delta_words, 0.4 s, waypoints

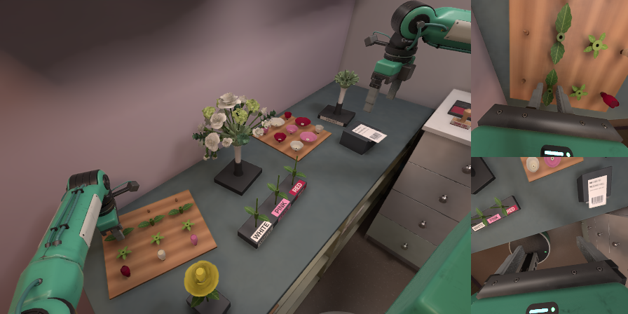R 408 352 639, 0 100 0, 81 0 59, 110. L -373 646 412, 1 100 1, 46 1 -89, 27. Base. Camera 687, -2 65 76, 100 3 0

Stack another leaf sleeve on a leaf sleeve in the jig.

R right 0 tipaway 0 L down 2 tipaway 0 B500500500
